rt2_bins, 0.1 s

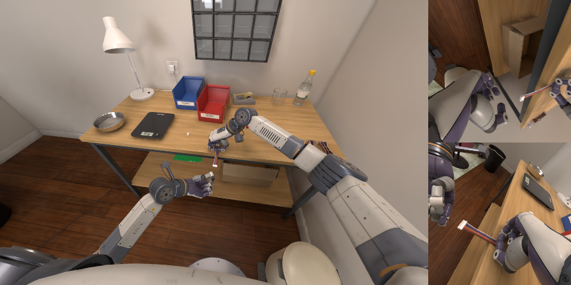R 570 64 736, -5 1 -100, 3 100 1, 0, tips 17 41 105, 20 50 106, 6 45 63, -10 43 56, -22 42 51. L 444 53 715, 49 -87 9, -17 0 99, 8, tips 18 -31 106, 18 -64 108, 7 -44 74, -10 -40 66, -21 -39 59. Head 8 46. Camera 126 12 1248, 69 10 -71, 15 -99 0

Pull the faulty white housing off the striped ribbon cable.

0 128 128 128 128 128 128 255 128 128 128 128 128 128 128 128 128 128 128 128 128 128 128 130 128 132 127 134 128 232 128 128 128 128 128 128 128 128 128 128 128 128 128 128 128 128 128
